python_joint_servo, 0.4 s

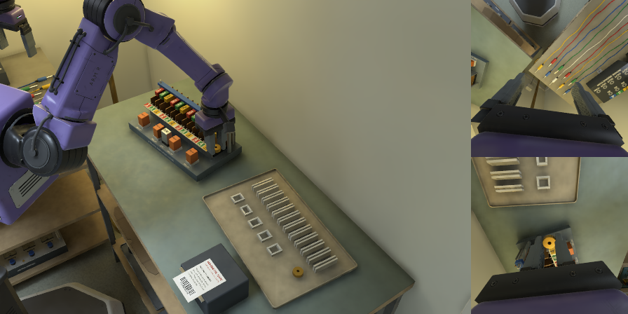R joints 147 11 -22 110 16 -42 -78, 440 -416 119, 0 0 -100, -86 50 0, 25. L joints 137 53 56 114 85 103 -160, 443 217 266, 0 0 -100, 0 100 0, 94. Torso joints 744. Base. Camera -435 -858 1018, 66 29 -69, 40 -91 0
right.servo_j([2.564, 0.187, -0.387, 1.916, 0.287, -0.732, -1.357])
right.gripper.move(0.025)
left.servo_j([2.395, 0.921, 0.974, 1.989, 1.478, 1.790, -2.798])
left.gripper.move(0.094)
torso.move(0.744)
base.move(0.000, 0.000, 0.000)

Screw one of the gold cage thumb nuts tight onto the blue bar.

right.servo_j([2.482, 0.014, -0.192, 1.757, 0.388, -0.866, -1.166])
right.gripper.move(0.012)
left.servo_j([2.395, 0.922, 0.974, 1.988, 1.478, 1.789, -2.798])
